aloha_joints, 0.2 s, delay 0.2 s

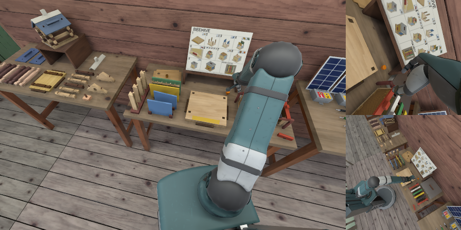R joints 31 41 100 -7 -32, 615 -339 205, 3 -40 -92, 99 -10 8, 30, tips 15 15 124, 15 76 125, 6 43 74. Torso joints 689. Base. Head -9 55. Camera 11 162 870, 56 -9 -82, -16 -99 0
[0.540, 0.717, 1.738, -0.130, -0.564, 0.31, 0.015, 0.015, 0.124, 0.015, 0.076, 0.125, 0.006, 0.043, 0.074, 0.689, 0.000, 0.000, 0.000, -0.158, 0.965]

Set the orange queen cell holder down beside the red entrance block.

[0.505, 0.971, 1.540, -0.275, -0.824, 0.29, 0.015, 0.017, 0.124, 0.016, 0.076, 0.125, 0.006, 0.044, 0.074, 0.689, 0.000, 0.000, 0.000, -0.158, 0.965]
